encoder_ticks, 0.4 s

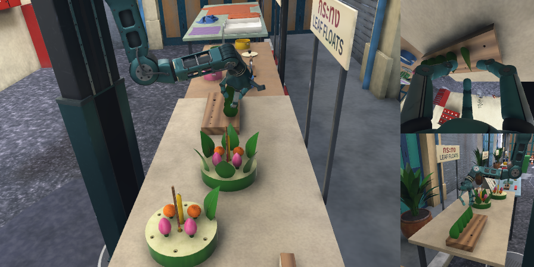R joints -33 0 99 36 -65 166, 299 288 133, -33 31 -89, -63 -77 -4, 43, tips 0 -30 152, 26 15 152, -25 15 153. Torso joints 839. Base. Camera 690 -760 629, -40 77 -50, 90 42 -8
1674,2044,3172,2461,1313,3934,43,0,-30,152,26,15,152,-25,15,153,839,0,0,2048

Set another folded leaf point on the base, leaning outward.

1624,2042,3072,2473,1429,3914,28,0,-23,152,19,11,152,-18,10,153,839,0,0,2048
